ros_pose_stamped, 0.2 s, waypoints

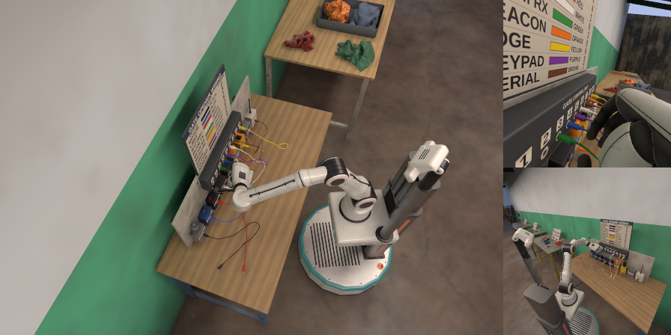R 712 -147 268, 36 -42 -84, -34 -89 30, 14, tips 24 42 154, 24 92 157, 9 62 105, -14 57 94, -30 56 85. Base. Camera 560 721 1819, 2 -50 -87, -100 5 -5
pose: {position: {x: 0.7118, y: -0.1468, z: 0.2684}, orientation: {x: 0.948, y: -0.134, z: 0.216, w: 0.189}}
gripper: {position: 0.0137}
thumb: {thumb_x: 0.0244, thumb_y: 0.0420, thumb_z: 0.1544}
index: {index_x: 0.0243, index_y: 0.0919, index_z: 0.1567}
middle: {middle_x: 0.0092, middle_y: 0.0621, middle_z: 0.1053}
ring: {ring_x: -0.0140, ring_y: 0.0575, ring_z: 0.0939}
little: {little_x: -0.0301, little_y: 0.0558, little_z: 0.0846}
base: {forward: 0.0000, left: 0.0000, turn_left: 0.000}

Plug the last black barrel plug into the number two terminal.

pose: {position: {x: 0.7148, y: -0.0869, z: 0.2784}, orientation: {x: 0.963, y: -0.035, z: 0.226, w: 0.141}}
gripper: {position: 0.0146}
thumb: {thumb_x: 0.0246, thumb_y: 0.0411, thumb_z: 0.1542}
index: {index_x: 0.0242, index_y: 0.0921, index_z: 0.1565}
middle: {middle_x: 0.0091, middle_y: 0.0622, middle_z: 0.1055}
ring: {ring_x: -0.0141, ring_y: 0.0574, ring_z: 0.0939}
little: {little_x: -0.0305, little_y: 0.0559, little_z: 0.0847}
base: {forward: 0.0001, left: -0.0001, turn_left: 0.000}
